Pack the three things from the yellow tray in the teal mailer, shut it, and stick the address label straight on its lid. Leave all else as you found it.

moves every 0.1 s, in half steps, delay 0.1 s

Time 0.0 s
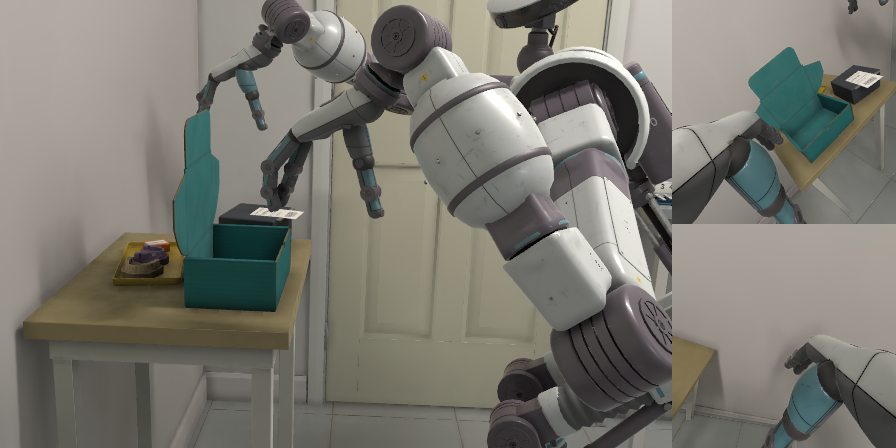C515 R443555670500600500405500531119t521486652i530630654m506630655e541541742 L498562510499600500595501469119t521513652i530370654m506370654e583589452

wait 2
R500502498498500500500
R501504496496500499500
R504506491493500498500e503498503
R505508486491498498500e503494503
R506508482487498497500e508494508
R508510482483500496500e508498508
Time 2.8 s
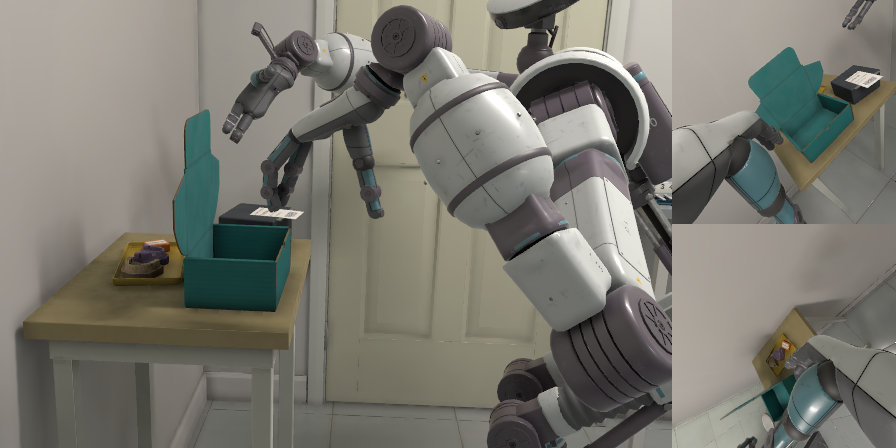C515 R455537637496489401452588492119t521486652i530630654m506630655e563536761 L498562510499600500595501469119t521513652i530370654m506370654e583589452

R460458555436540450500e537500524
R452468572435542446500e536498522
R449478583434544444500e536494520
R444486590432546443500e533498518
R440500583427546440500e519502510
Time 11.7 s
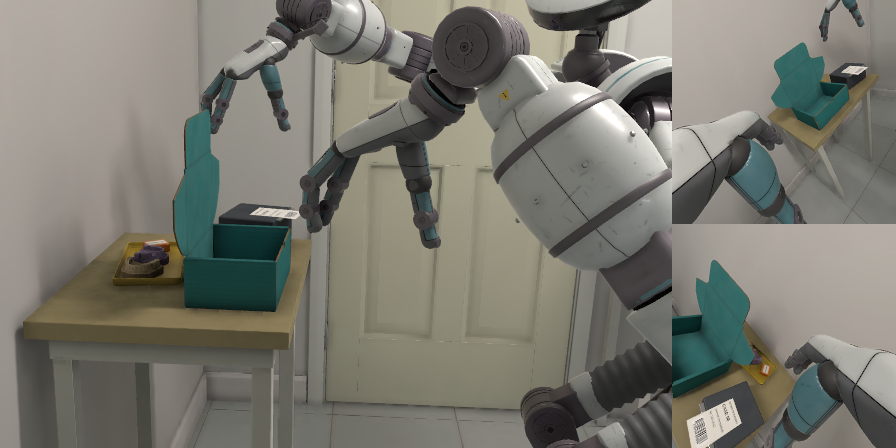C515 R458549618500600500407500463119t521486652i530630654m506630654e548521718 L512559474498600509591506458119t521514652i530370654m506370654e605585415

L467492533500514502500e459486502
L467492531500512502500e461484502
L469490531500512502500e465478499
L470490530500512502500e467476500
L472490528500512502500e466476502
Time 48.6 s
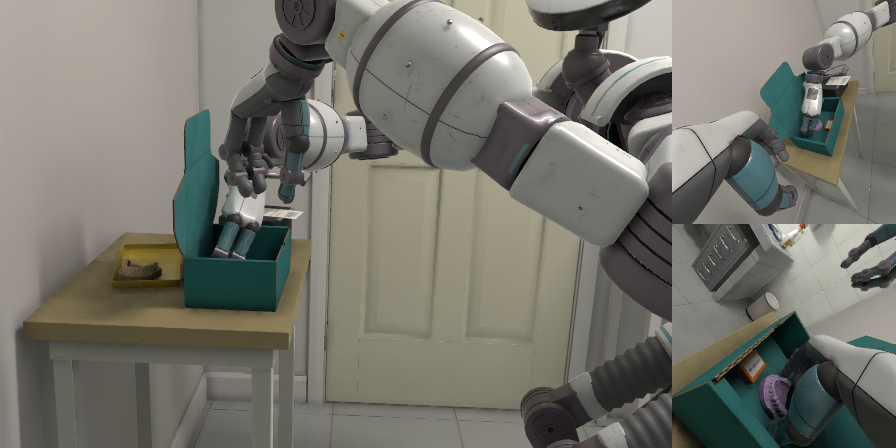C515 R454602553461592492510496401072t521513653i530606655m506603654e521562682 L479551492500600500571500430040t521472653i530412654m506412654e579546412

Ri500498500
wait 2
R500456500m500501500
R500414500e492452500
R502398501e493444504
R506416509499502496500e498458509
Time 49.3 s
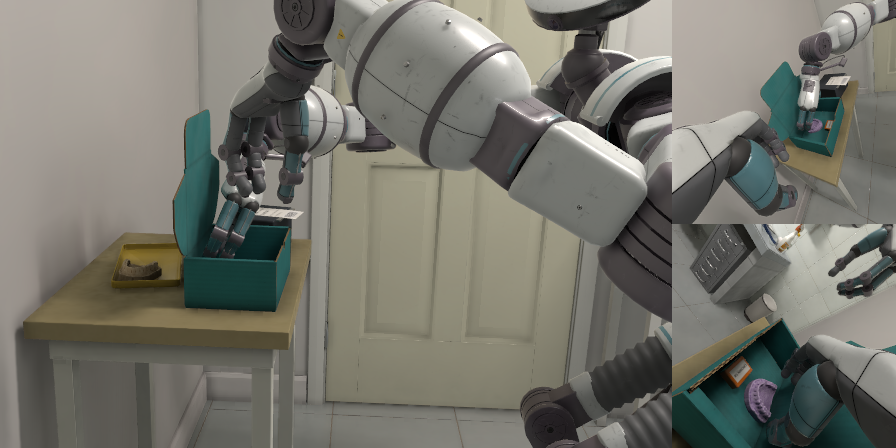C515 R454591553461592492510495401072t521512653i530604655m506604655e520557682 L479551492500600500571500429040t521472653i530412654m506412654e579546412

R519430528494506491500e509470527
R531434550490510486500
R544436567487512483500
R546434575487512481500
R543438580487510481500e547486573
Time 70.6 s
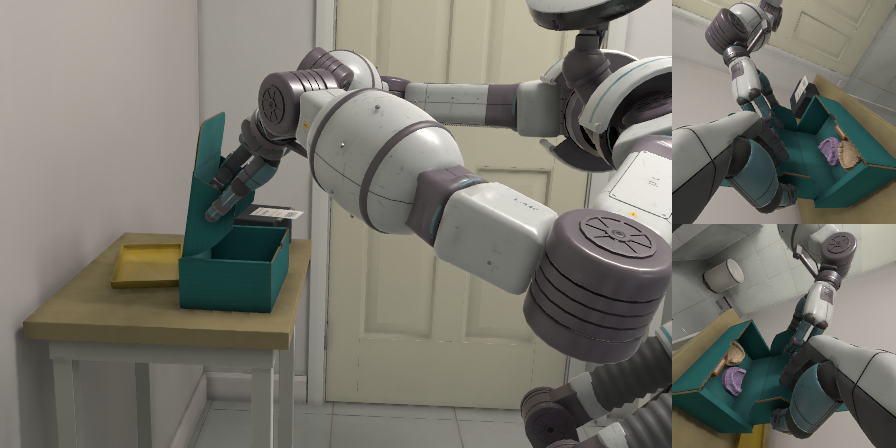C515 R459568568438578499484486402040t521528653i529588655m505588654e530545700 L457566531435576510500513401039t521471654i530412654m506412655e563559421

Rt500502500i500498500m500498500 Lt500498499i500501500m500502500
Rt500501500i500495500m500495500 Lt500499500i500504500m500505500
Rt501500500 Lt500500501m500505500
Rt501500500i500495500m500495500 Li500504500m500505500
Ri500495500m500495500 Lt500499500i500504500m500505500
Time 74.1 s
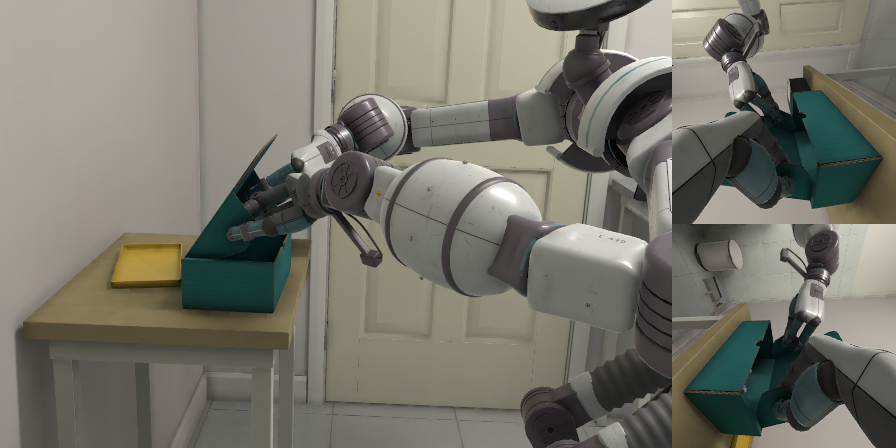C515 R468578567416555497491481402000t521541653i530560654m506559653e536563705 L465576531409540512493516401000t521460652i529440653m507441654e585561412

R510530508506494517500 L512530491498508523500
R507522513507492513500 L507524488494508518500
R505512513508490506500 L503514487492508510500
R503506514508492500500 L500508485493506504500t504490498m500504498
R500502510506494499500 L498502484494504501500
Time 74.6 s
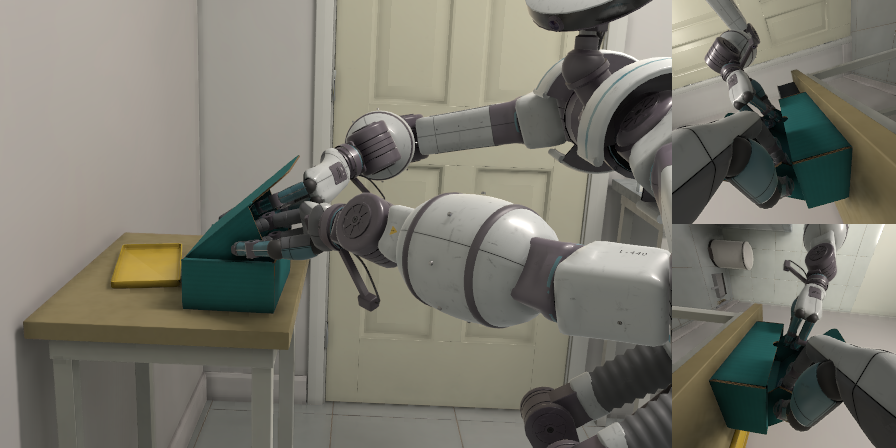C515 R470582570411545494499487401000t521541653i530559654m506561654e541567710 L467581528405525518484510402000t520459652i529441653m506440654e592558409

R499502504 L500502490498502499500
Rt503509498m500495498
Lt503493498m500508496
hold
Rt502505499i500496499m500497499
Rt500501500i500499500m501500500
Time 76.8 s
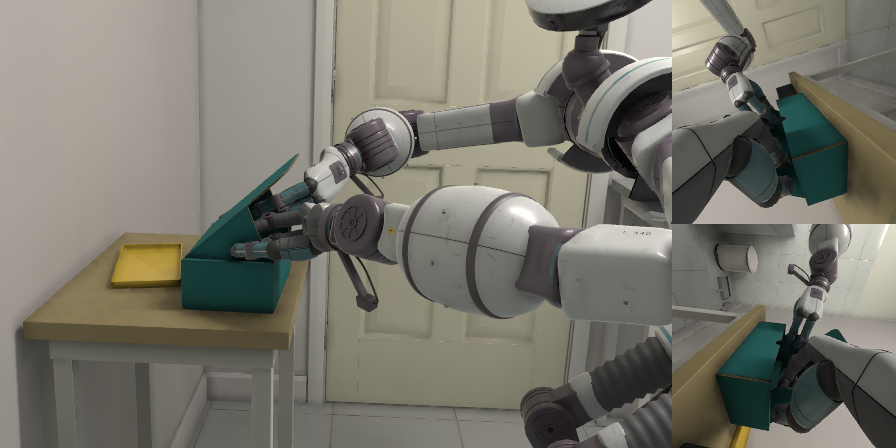C515 R471583571411546494500488401022t521536653i530579655m506579654e542565711 L467581527405526518483508402000t521459652i529440653m505439655e592554409

R554452495501500498500t500506498i500496499m500498499
R566444494504502491500t500501500i500499500m500501500e484448496
R565448490508502482500t500503500i500498500m500499500
R560454485512504472500t501506499i500497499m500498500
R553460481514506466500t500499500i500501500m500499500
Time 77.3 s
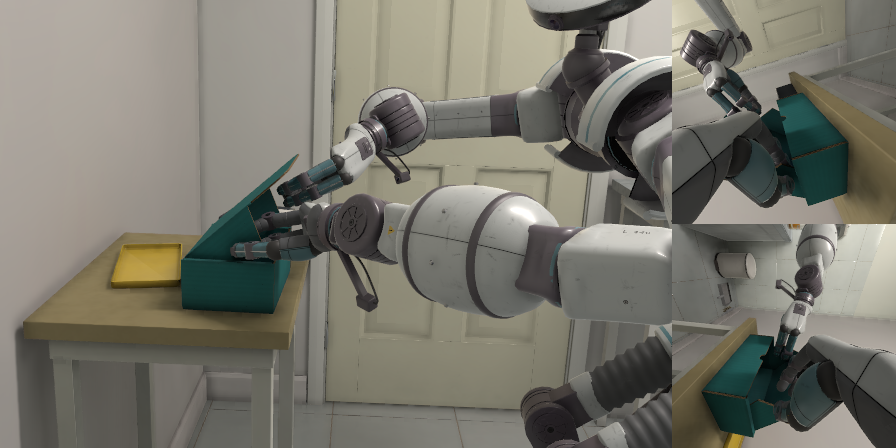C515 R485571569415553497499491400015t521541653i530576654m506578654e537552709 L467581527405526518483508402000t521459652i529440653m505439655e592554409

R546456476515506463500 Lm502508495
R537448476515506463500t499495501
R527440477515508463500
R517436477515508461500e464408439
R508432475515508461500
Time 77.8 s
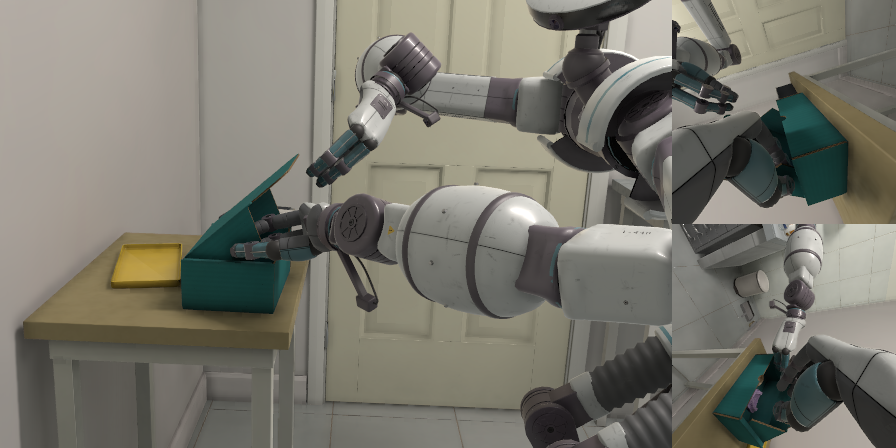C515 R496558564436576509492505400017t521539653i530577654m506577654e526530695 L467581527405526518483508402000t522459652i529440653m507439654e592554409

R498432474515508463500
R487434472514510464500
R474442469514510464500
R460452465514510464500
R448470464514510464500
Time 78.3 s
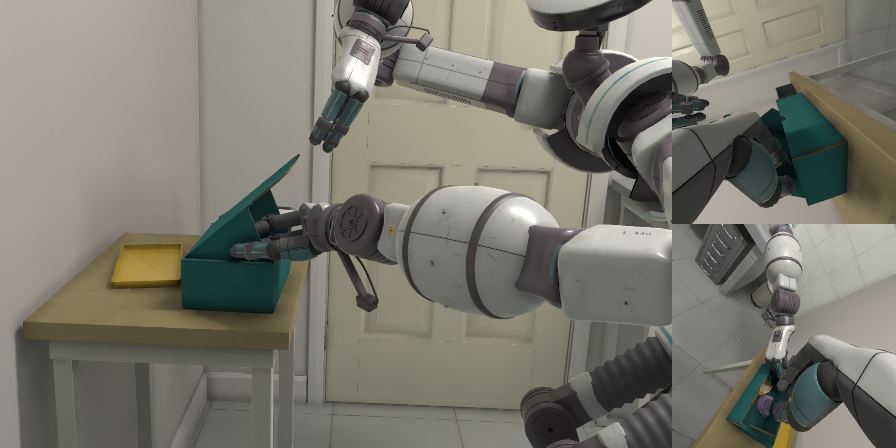C515 R495543558465591523489521403018t521539653i530577654m506577654e519515677 L467581527405526518483508402000t522459652i529440653m507439654e592554409

R439488464514510466500
R443508471513508470500e478492427
R458528482509506477500e484506452
R477534491505504486500
R491524498
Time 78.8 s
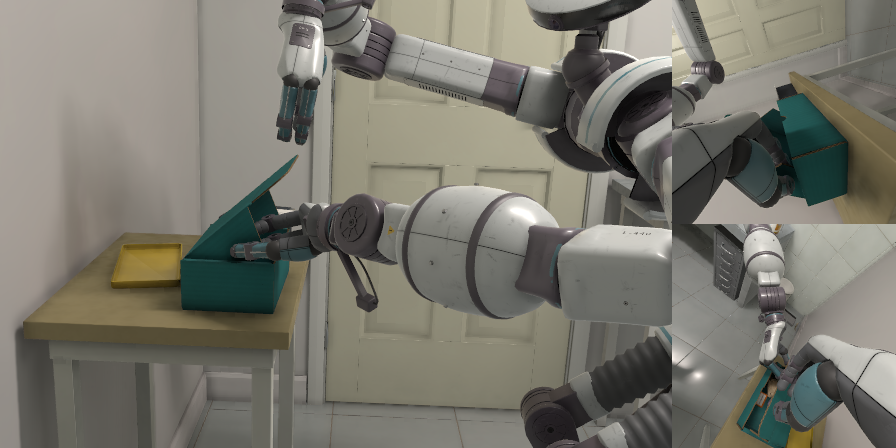C515 R484544551493594534490534406018t521539653i530577654m506577654e513515661 L467581527405526518483508402000t522459652i529440653m507439654e592554409

hold
hold
hold
hold
hold
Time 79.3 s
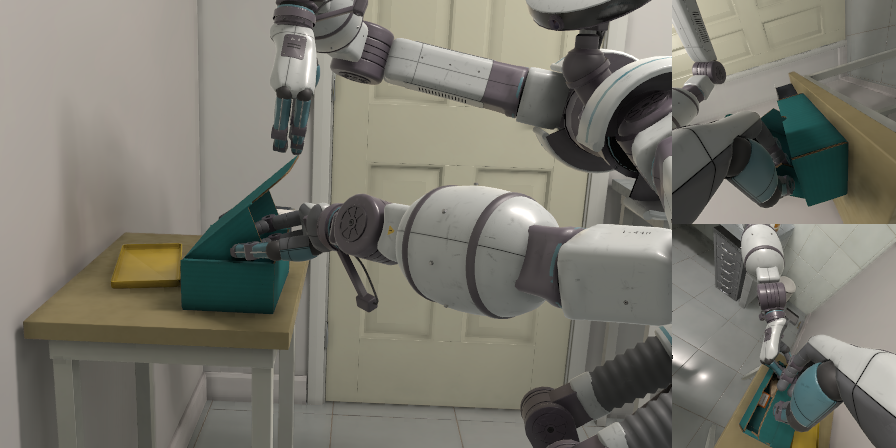C515 R483545551493594535490534406018t521539653i530577654m506577654e513516661 L467581527405526518483508402000t522459652i529441653m507439654e592554409

R500498500
hold
hold
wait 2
Le502512501
hold
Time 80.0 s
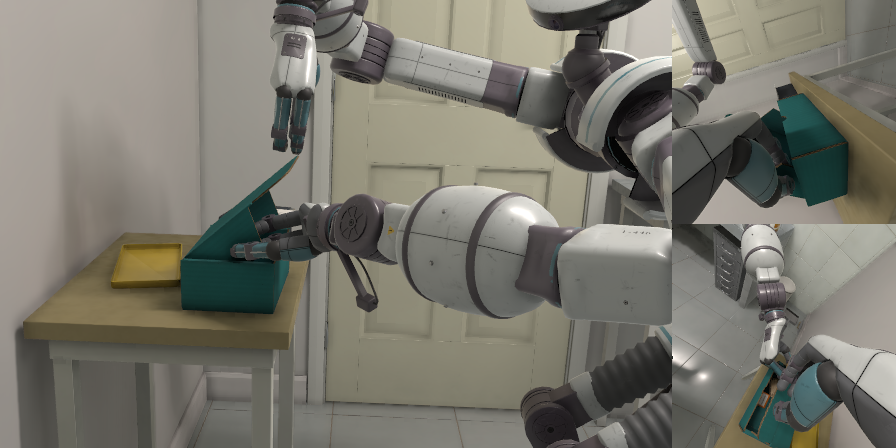C515 R483545551493594534490534406018t521539653i530577654m506577654e513516661 L467581527405526518483508402000t522459652i529441653m507439654e592554409

Le504518501
L498500500
Le503524503
Le507528502
Le505530505
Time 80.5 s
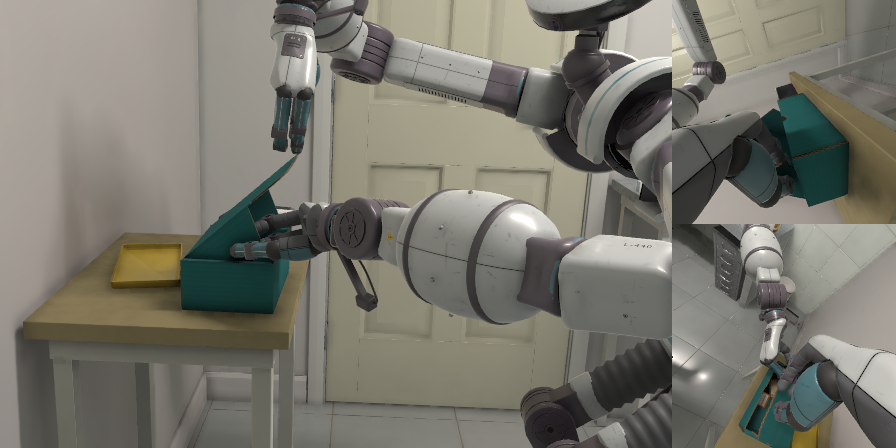C515 R483545551493594534490534406018t521539653i530577654m506577654e513516661 L467581527405526518483508402000t522459652i529441653m507440654e593560410

L498500500e505532505
Le505532505
L499500502e504536507
Le506540509
Le507546511
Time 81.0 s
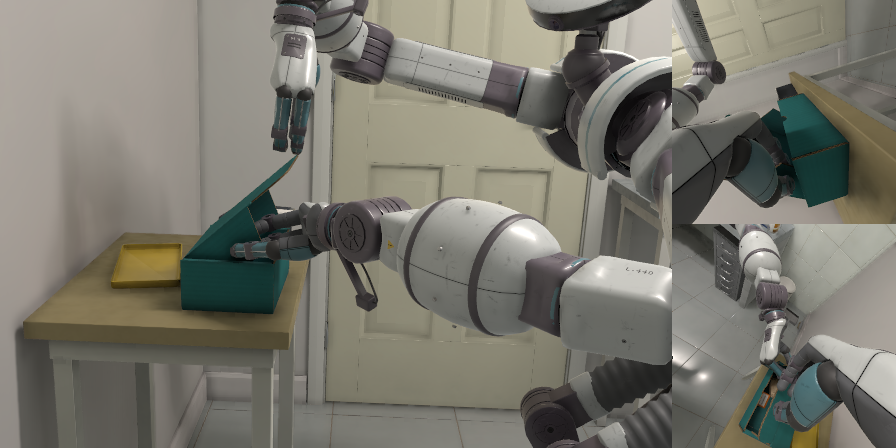C515 R483545551493594534490534406018t521539653i530577654m506577654e513516661 L467581527405526518483508402000t522459652i529441653m507440654e594566411

Le507552513
L499502502e506558517
Le507564521
L499500502e508570525
L499500502500502500500e507576529
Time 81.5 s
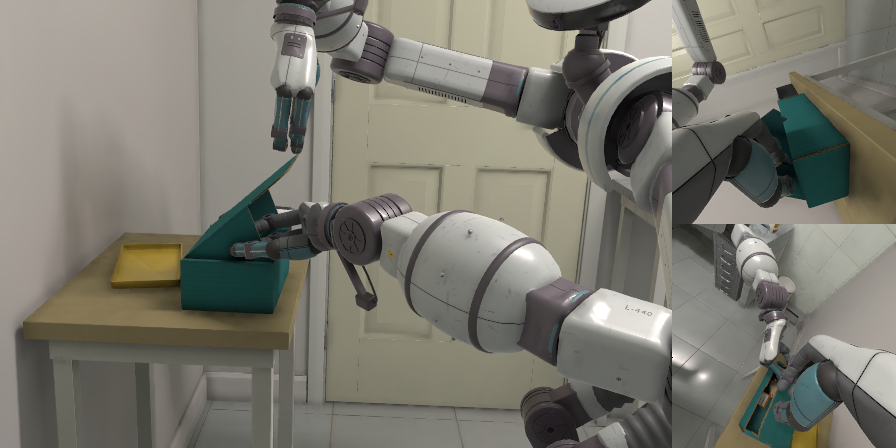C515 R483545551493594534490534406018t521539653i530577654m506577654e513516661 L467581527405526518484509402000t522460652i529440653m507440654e596583415

L499500502t503491498m500506497e507580535
Le506584540
Le505586546
Le504570540
hold
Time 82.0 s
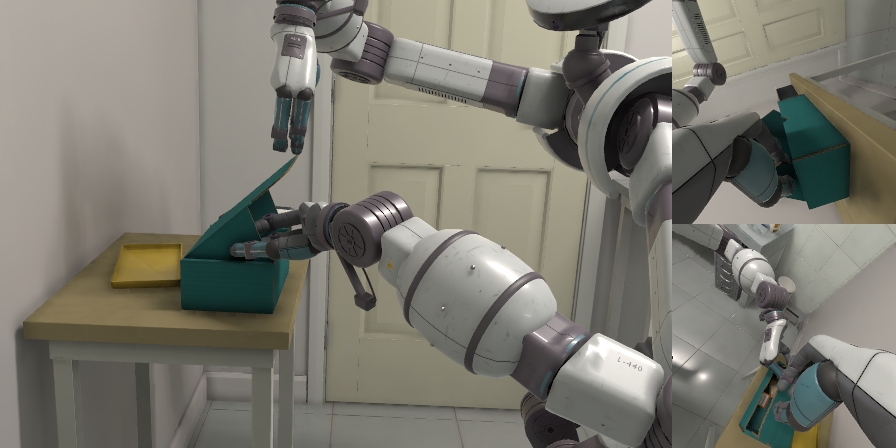C515 R483545551493594534490534406018t521539653i530577654m506577654e513516661 L467581527405526519483509402000t522459653i529440653m507440654e597602425

hold
hold
R506510499
R512518497
R514524497
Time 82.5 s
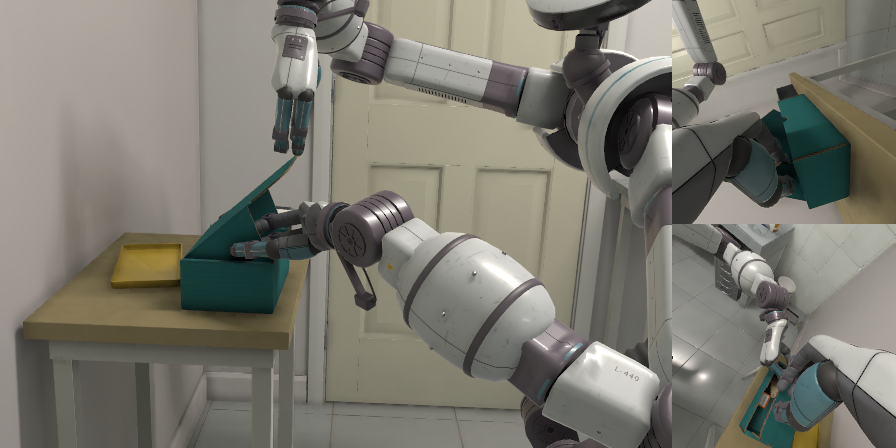C515 R485547551493594535490534406018t521539653i530577654m506577654e513517661 L467581527405526519483508402000t522459653i529440653m507440654e597603426

R510522498
R500522500500498500500
R492520502500498502500
R500524500500500510500
R514528499501500518500m500501501
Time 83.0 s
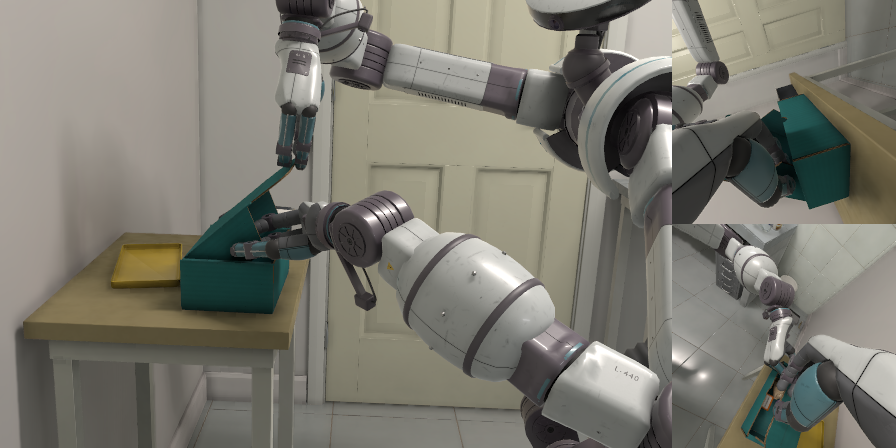C515 R485552550491593535490534406017t521539653i530576654m506576653e513519662 L467582527405526519483508402000t523459653i529440653m507440654e597603426

R522534499502500524500e507492519 L500500500500500502500
R523536500503500528500
R520538499501500529500i500502501
R516534500501500527500m500503502 Lt499493498i500503499m500504498
R510524500501500518500m500504502 Lt499498500i500501500m500501500
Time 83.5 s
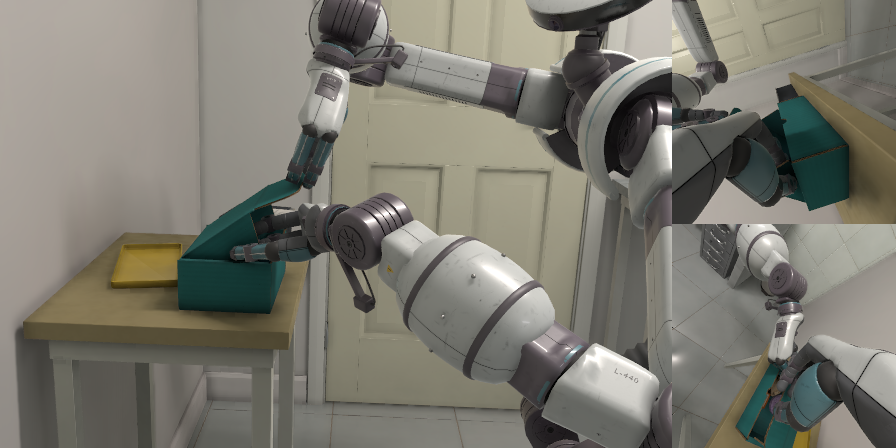C515 R490560550469588536482532407017t521539653i530576654m506576654e514518666 L467582527405525519483508402000t525460653i529440653m507441654e597604426

Ri500502501 Lt499500500i500499500m500499500
L502498500t499501500
R498502500 Li500499500m500499500
Ri499501500m499504502 Lt500500499i500498500m500499500
Lt500502499i500496500m500497500
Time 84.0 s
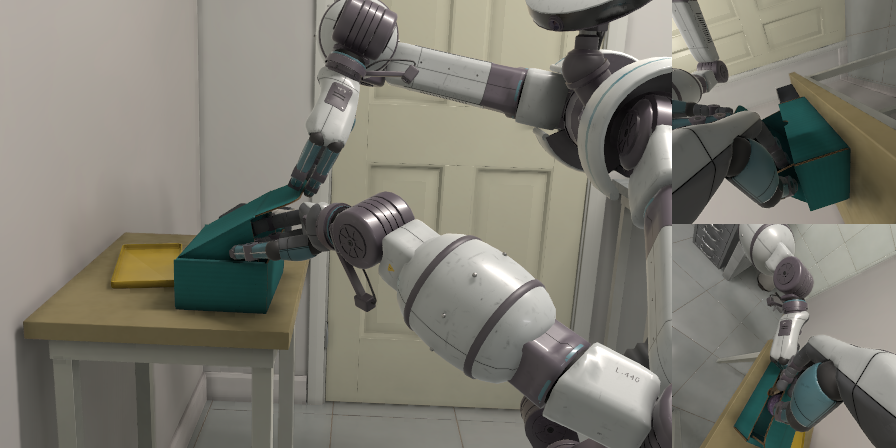C515 R490561550466587536481531407018t521539653i530578655m506577654e514518667 L467581527405525519483508402003t525463653i529439653m507439654e598604426

Lt499506499i500489501m500491500
Rm500504501 Lt498509500i500486501m500487500
Lt497508500i500486501m500487500
Ri500500499 Lt498502501m499488501
Rm501503501 Lt499498500i501495500
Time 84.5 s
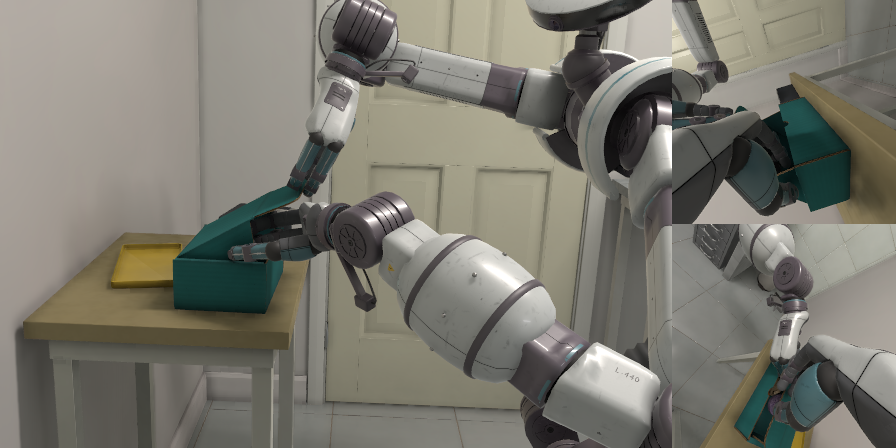C515 R490561550466587536481531407019t521539653i529578655m505578655e514518667 L467581527405525519483508402029t522472653i529422654m506423654e597604426

L504498499t499493500i501501500m499499500
Ri500499500 L532492496t499491500m500502500
L561484489t499498500i500496500m500496500
Ri500499500 L576486481500500498500t500505500i500491500m500491500e572464465
Rm500502501 L574498475501502496500t500510500i500488500m500488500e577464470
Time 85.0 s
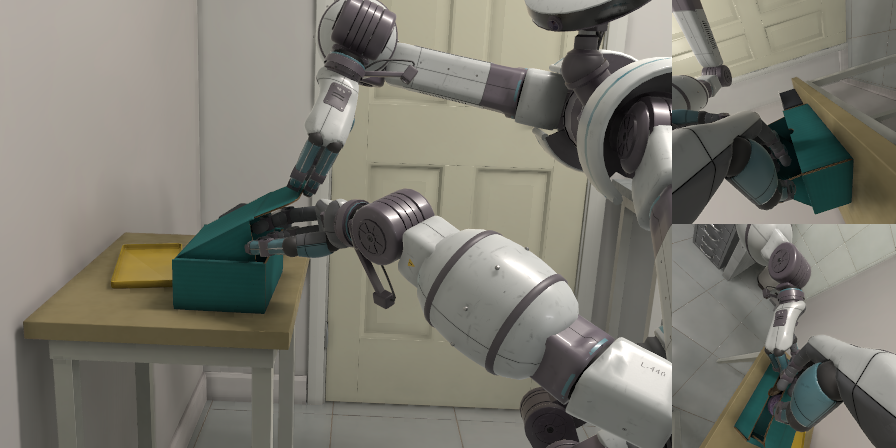C515 R490561550466587536481531407019t521539653i530578654m506578655e514518667 L478579524405526518483508402029t521467653i530418654m506417654e607599421

Ri500499500 L562514460502510485500t500511500i500488500m500489500e575458471
L544524444502516477500t500511500i500489500m500489500
Ri500499500 L509514436504516474500t500511500i500489500m500489500
Rm500501500 L479500439502516475500t500510500i500491500m500490500e478474487
Rm500501500 L455484453502514477500t500507500m500494500e447448478
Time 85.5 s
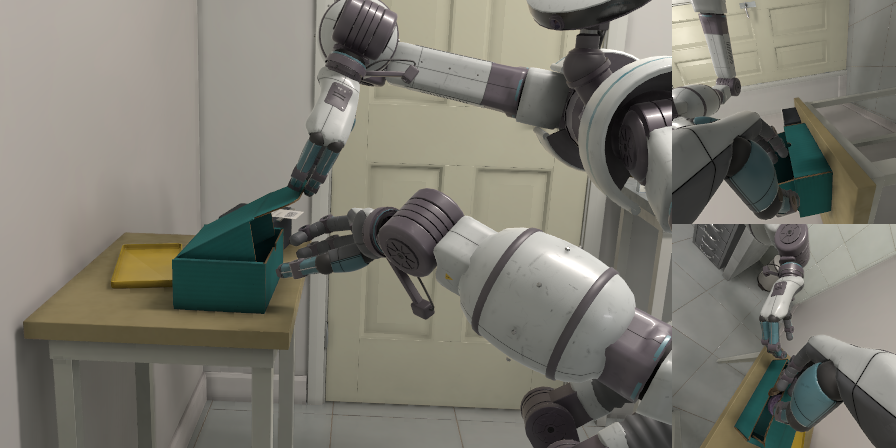C515 R490561550466587536481531407019t521539653i530577654m506579655e514518667 L487583513412539528475514404060t521482653i530401654m506401654e618593417

Rm499500500 L449478468501512479500e433442480
Rm500500501 L447476476501510481500e429456489
L450476480501510481500e428476500
Rm501500500 L451476484502510483500e425504515
L450476490502510483500e420526528
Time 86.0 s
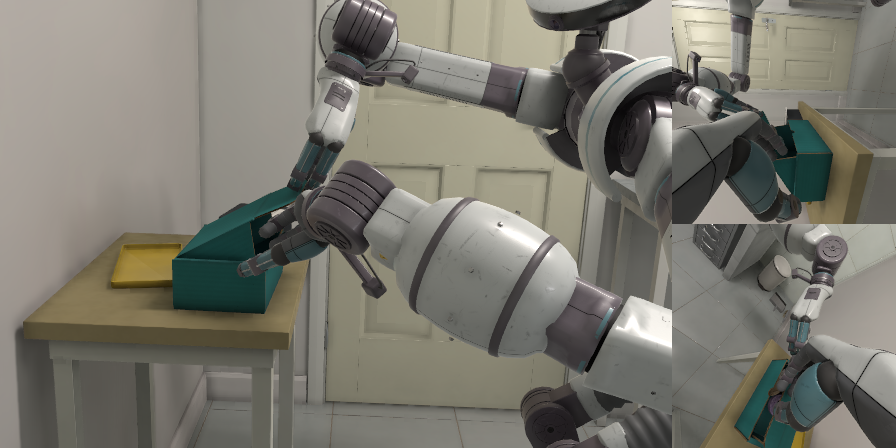C515 R490561550466587536481531407018t521539653i530576654m506578655e514518666 L475578507425553539467520408069t521487653i530398654m506397654e602583414

Ri500501500 L451480494502510485500e419520531
L449478494502510483500
Rm500499500 L446478499502510483500
Ri500501501 L440478507501510481500
Rm499499500 L437478512501512481500
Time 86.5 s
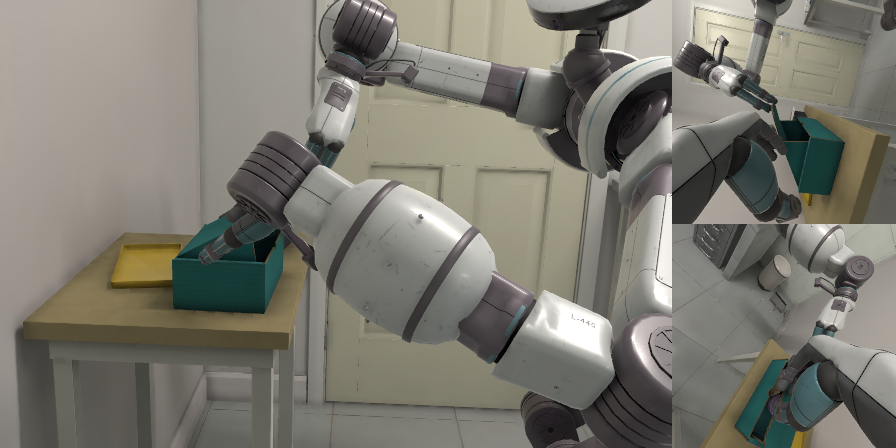C515 R490561550466587536481531407018t521539653i530577655m506577655e514518666 L460572507440564548461528413069t521487653i530398654m506397654e576587424

L434480523502514477500
L427484539504516474500e381486567
Rm500501500 L426492560503518470500
L435502578500520469500
Ri500500499 L447514594502520468500
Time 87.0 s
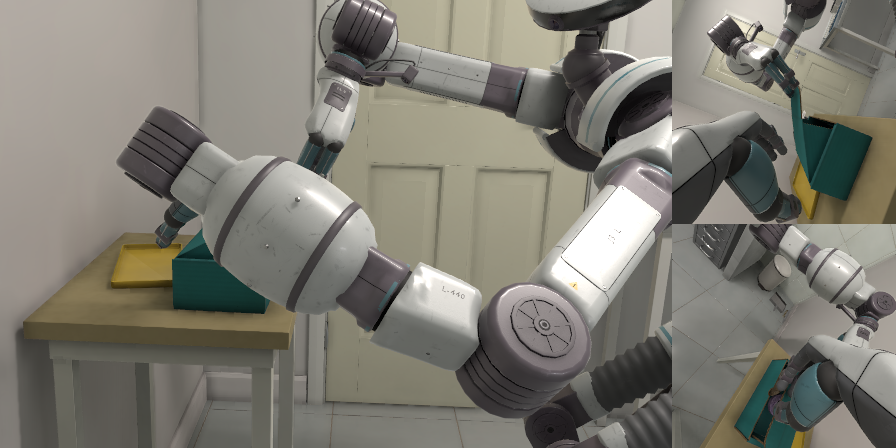C515 R490561550466587536481531407018t521539653i530578655m505577654e514518666 L444569519466574558455541421069t521487653i530398654m506397654e545584443

L459522601502520468500
L470530602502522468500i500499500e419490595
L479534604502522468500e429492594
Ri500499500m501501500 L489536598503520470500e442498589
L499536587503518472500e458506579
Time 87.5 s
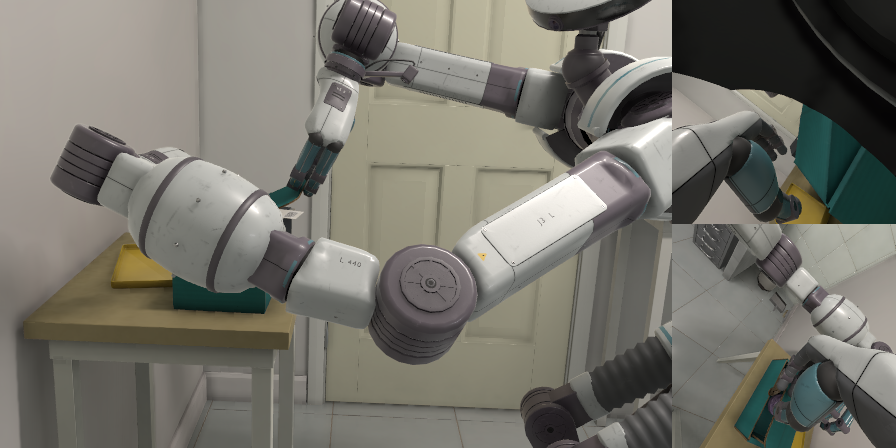C515 R490561550466587536481531407018t521539653i530577654m505577654e514518666 L439576544497578563454555430070t521487653i530397654m506397654e527582464

L513530561501512479500
L531526531500506490500
Ri499500500 L537516507501502498500
hold
Rm500501501
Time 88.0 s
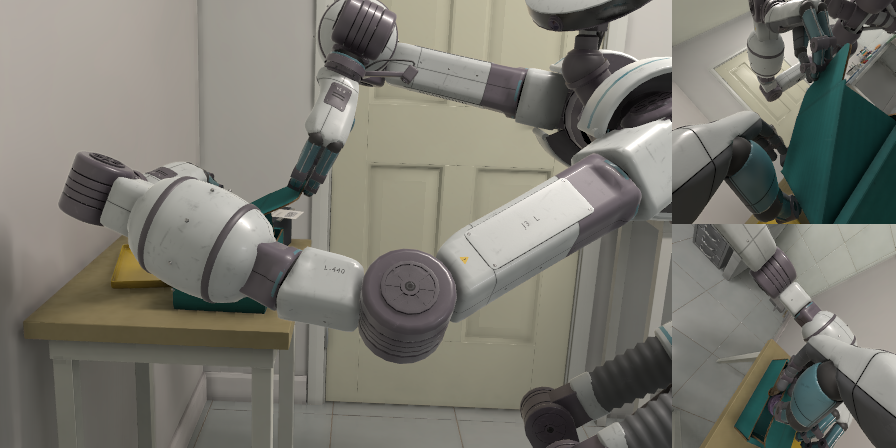C515 R490561550466587536481531407018t521539653i530577654m506577654e514518667 L445582554511577563455561435070t520488653i530397654m506397654e524587473

Lt502500500
Rm499501501 L500502500
hold
Lt502499500
Ri500500501 L502500500
hold
Rm500502501 Lt503499500
Ri501500500
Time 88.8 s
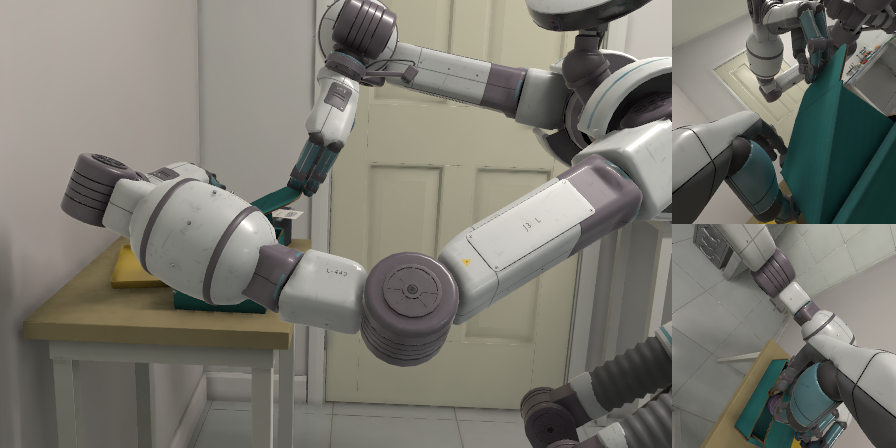C515 R490561550466587536481531407018t521539653i530577655m505577654e514518667 L445582554512576564455561435071t520488653i530397654m506397654e524587473

hold
R498502500500500498500m501502501 Lt504499501
R496502501499502488500
R492502500500502475500 L500502500500502498500t504498501
R488504501500502475500i499501499 L500502500
R488508501500500484500
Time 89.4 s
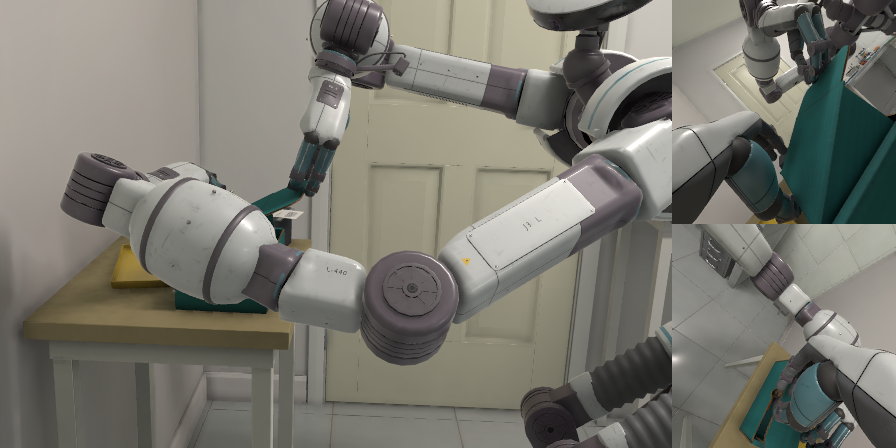C515 R489561550477591536484533407017t521539653i531576655m506577654e514521665 L445582554513576563454561435070t521488654i530397654m506397654e524587473

R488510503 L504502501500500500500t503498500
R488510503500502502500
R488512503500502510500m500504502 L504502499t505497500
R488512503501502512500i498503501e503490505 Lt507496500
R490510502500502510500 Lt509495500
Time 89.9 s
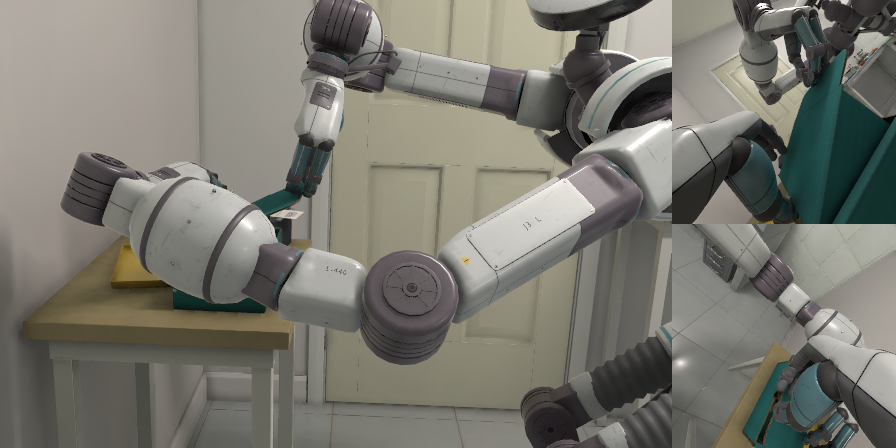C515 R488563550475590536484532407016t521539653i530575653m506575654e514521666 L445582554512577563453561436073t516490653i530397654m506397654e524587473

Rm499506502 Lt511494500
Lt512493500
Ri498505502m500506503 Lt512492500
Rm500507503 Lt513492500
R492510502501500504500m500507504 Lt514491501
R494516501502498508500i499504501m500508504 Lt515491501
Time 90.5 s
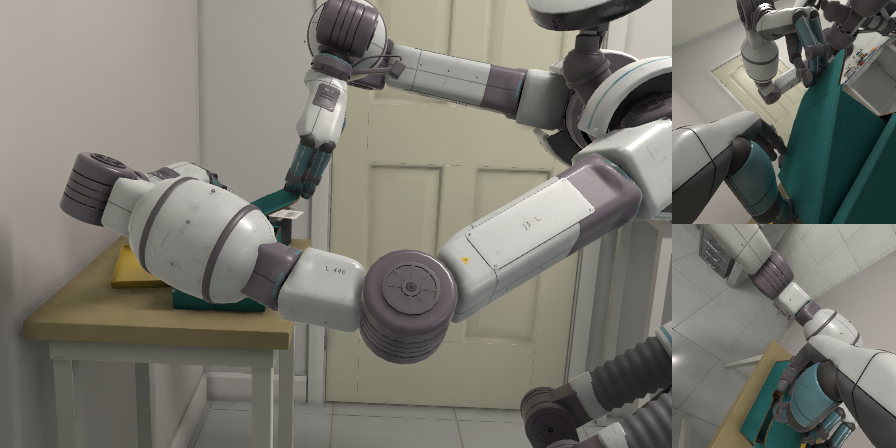C515 R488563550473590535483532407017t521539653i530576655m506575653e514520666 L445582554512576563453561436073t517490652i530397654m506397654e524587473

R496520501502498510500
R499520502501500512500i499505501m500509504 Lt516490500
R497520503501502514500m500510504
R496520501501502514500m500511504 Lt516489500
R494516501500502510500m500511505 Lt516489500
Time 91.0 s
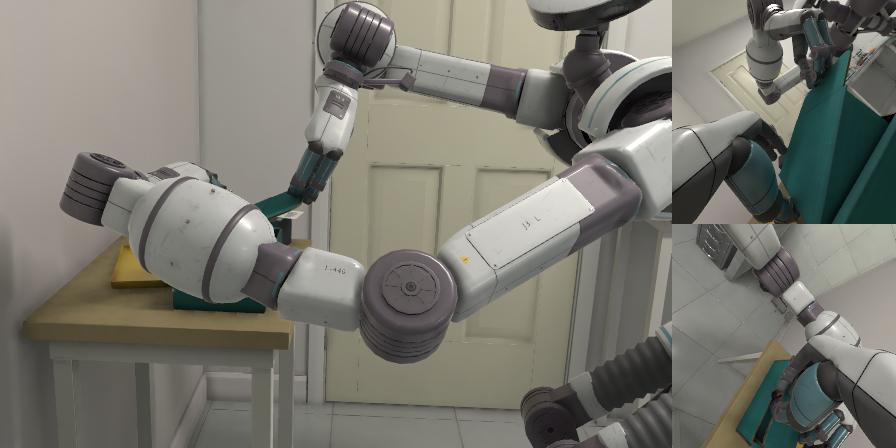C515 R490565550463586536482531407017t521539653i530577655m506575653e514520667 L445582554512576563453560436072t519489653i530397654m506397654e524586474

R492512502 Lt517489500
Lt517488500
Rm500511504 Lt517488500
Lt517487500
R500508500501504498500i498502500m500512504 Lt518487500
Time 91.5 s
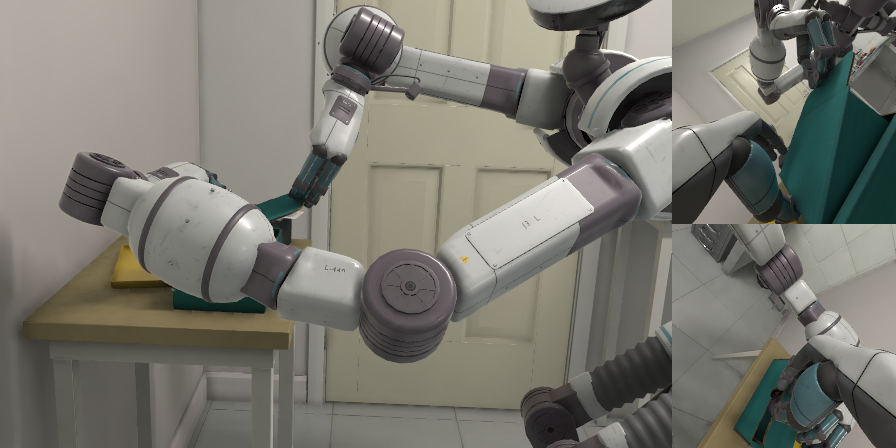C515 R490566550461585536481530407018t521539653i530578655m506576654e514520667 L445582554512577563453560436072t519489653i530397654m506397654e524586474

R513506501t500500501 L506500499500496498500
R516516500500502502500 L510502498500496510500
R515530500500502506500i498499500m501510504 L516504498501496522500
R515548500501502512500e498510500 L520506499502498532500t510491499
R515562500501502520500t500500499i499497499m501509504 L520508499503498536500t509492499
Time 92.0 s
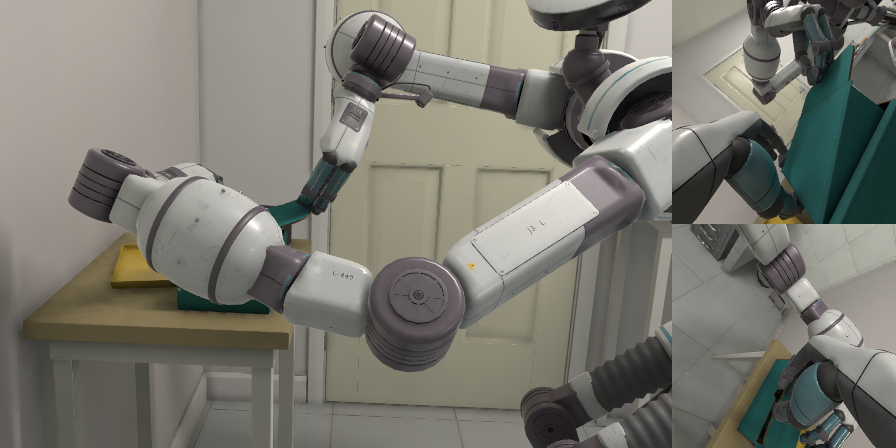C515 R495570550458583537479530407020t521539654i530581656m506579655e514521667 L446583554499577564444553436068t527485654i530397654m506397654e527589469

R515568500502502524500 L518510499503498536500t508492499
R510570500501502527500i499496499m501508504 L518512499502498534500t507493499e534520465
R506562500501502527500i498496499 L516514500502500534500t507494499e534518465
R502554501501502527500i498495499 L516516500502500534500t506495500
R500546502501502527500 L512514499502498524500t506496500
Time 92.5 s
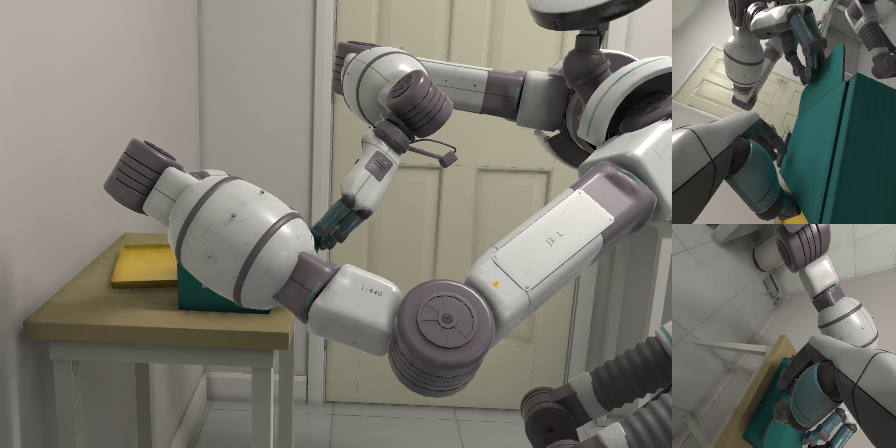C515 R498584550441572538472526408019t521539653i530580655m506578655e512525664 L448584554477572566430535437067t525484653i530397654m506397654e533592463

R496542501501500527500i498495499 L506512500503498512500t506496500
R492540502501500527500e494518477 L504510501t506496500
R488542503501502527500i497495498e493518479 Lt506497500
R483542504501502527500 Lt505497500
R479544505502502524500i497495498m502512505 L500508502t505497501
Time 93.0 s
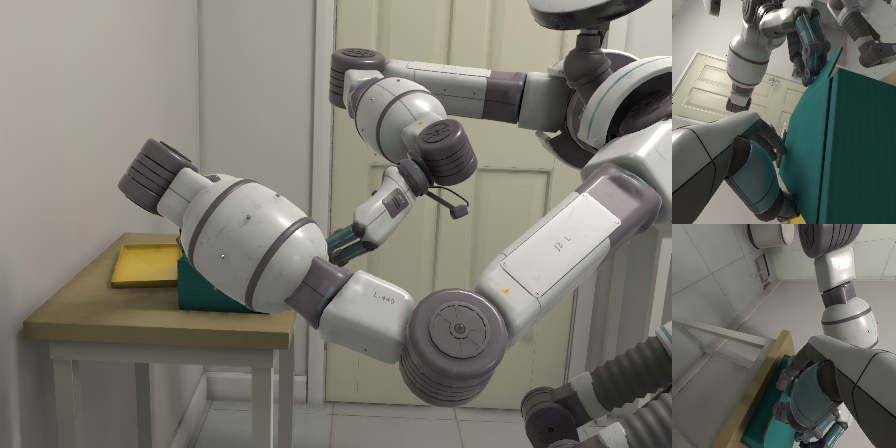C515 R497593549423551538466519408017t521539653i531578655m505575653e510531657 L449585554470569566427529438069t523486653i529397654m506397654e536594461

R476538504501502522500 L500508502499496496500
R474528502500502523500m502512504 Lt506496501
R482518502500502515500 L502508501501498496500
Ri498499500 L502508501501498498500
Ri498499500m502513506 Li501501501
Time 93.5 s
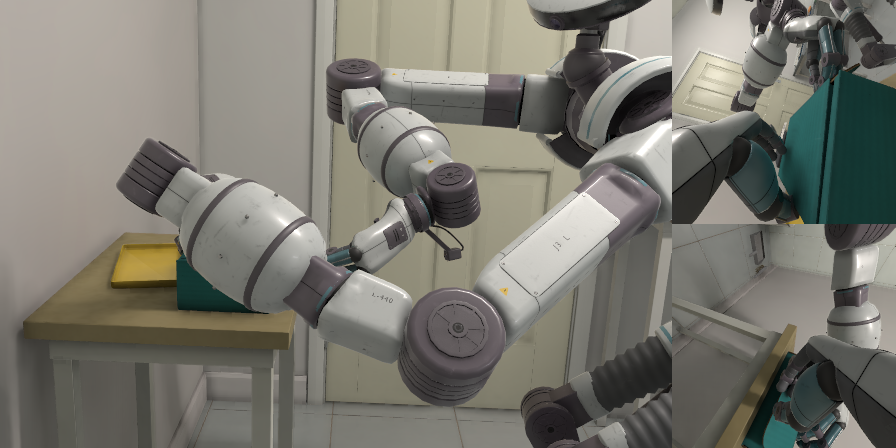C515 R494598550416538539463514408016t521539653i530575654m506576654e509536653 L449585554471569566428530437071t521488653i530396654m506397654e536594461

Ri498500500
hold
Ri498499499m501512505 Lt504497500i501500500
Ri498499499m501512505 Lt501495500i500502500m500501500
L500506502500498492500t501492500i500505500m500503500
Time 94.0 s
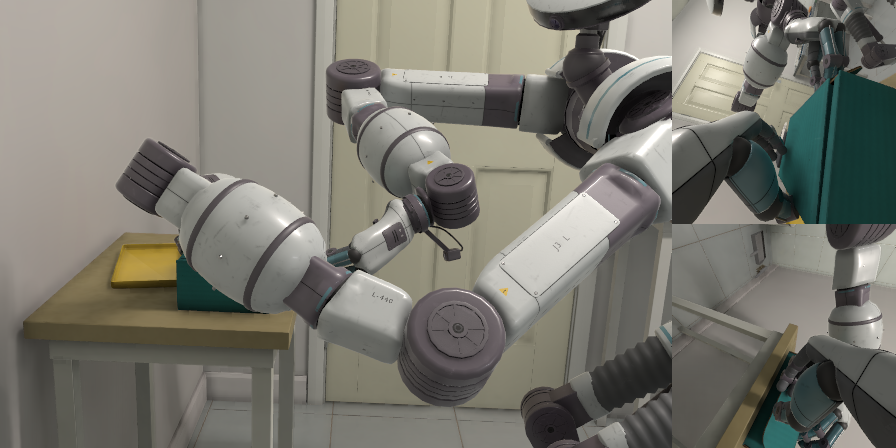C515 R494599550416538539463515408018t521539653i530577655m506578655e509536653 L449585554471569566428530437071t520488653i529396655m506397654e536594461

R498498500 L499500504499498478500
R500494502m500512504e500490500 L495496505498498466500t503492500
R500488502498500499500m500511504 L491492506498496461500t504494500m500502500
R498478500499500494500i499497499 L489492505498496461500t504502500i500496499m500497500
R498468500498500492500m500510503 L488492503498498461500t505503500
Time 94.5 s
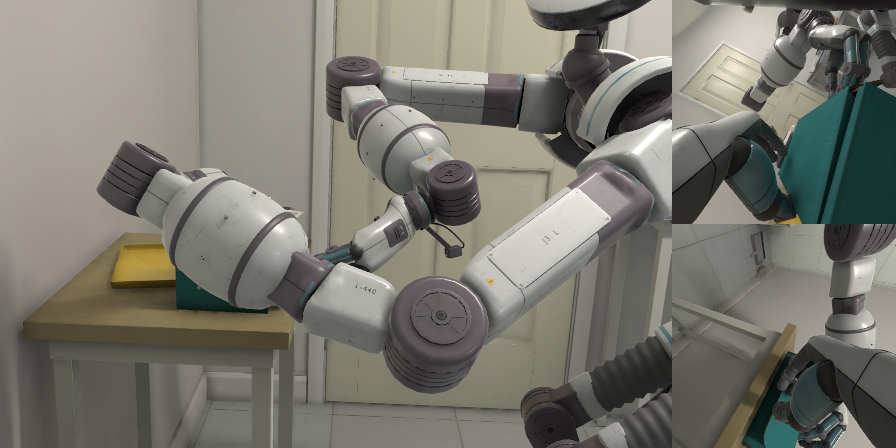C515 R494597550417540539464515408019t521539653i529579655m506579656e509534654 L448583554490576565439547436065t518485653i529400655m506400655e531591466

R498474500499500494500m500509503 L492494502499498473500t506503501
Ri500496499 L498500500499498488500t506501501
Rm499508502 Lt507499500
R500500500i500495499m499507502 L500500500500500500500t507498500
Lt508497500
